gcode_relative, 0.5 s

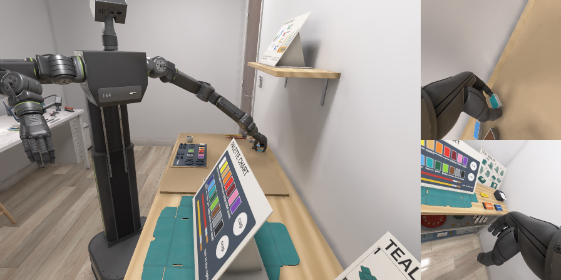R 462 -339 278, 0 0 -100, 100 2 0, 47, tips 13 9 104, 18 69 105, 3 69 105, -11 69 102, -23 71 92. L 428 666 25, -14 21 -97, -83 -56 0, 17, tips 13 -18 105, 12 -58 106, 6 -37 62, -8 -33 55, -18 -33 50. Base. Camera 1198 -380 563, -71 61 -36, 64 77 3

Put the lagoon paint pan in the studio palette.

T1 G91 G1 X0.0 Y0.0 Z0.0 A0.0 B0.0 C0.0 S46.5
T2 G91 G1 X0.0 Y-0.1 Z11.5 A0.1 B0.0 C-4.2 S0.3
T2 M100 (thumb) 0.8 -9.5 -2.6
T2 M100 (index) 1.8 7.9 -3.3
T2 M100 (middle) 0.0 0.2 -2.6
T2 M100 (ring) 0.0 0.0 -3.1
T2 M100 (little) 0.1 0.0 -1.9
